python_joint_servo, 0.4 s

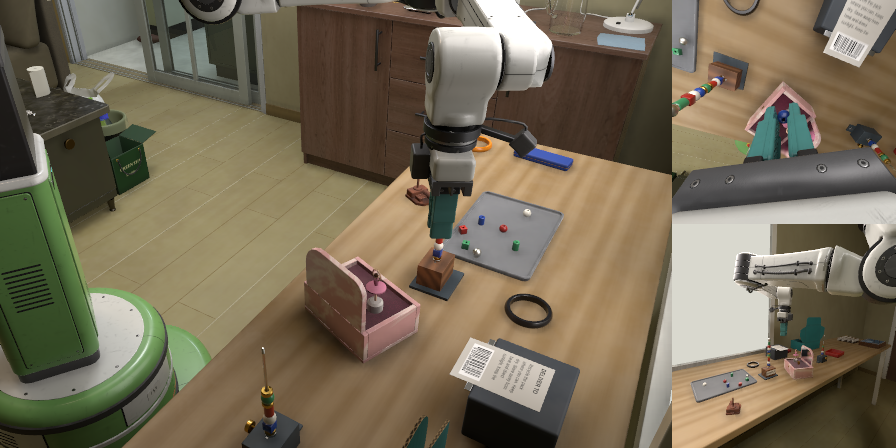R joints 32 96 97 81 -97 -84 93, 469 -520 967, 0 0 -100, -44 -90 0, 15. Torso joints 387. Base. Camera 60 -1052 1413, 36 75 -56, 90 -43 0
arm.servo_j([0.566, 1.672, 1.692, 1.419, -1.691, -1.468, 1.623])
arm.gripper.move(0.015)
torso.move(0.387)
base.move(0.000, 0.000, 0.000)

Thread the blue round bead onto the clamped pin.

arm.servo_j([0.786, 1.679, 1.672, 1.341, -1.701, -1.498, 1.479])
arm.gripper.move(0.011)
torso.move(0.394)
